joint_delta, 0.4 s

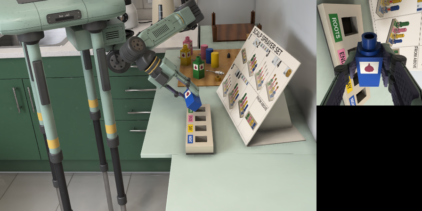R joints 35 121 82 118 -82 -110 -26, 310 -477 1015, 65 -33 -68, 56 -40 73, 35. Torso joints 604. Base. Camera -245 -1577 1585, 33 83 -44, 91 -40 -7

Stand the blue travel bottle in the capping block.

R611509599423592490816465
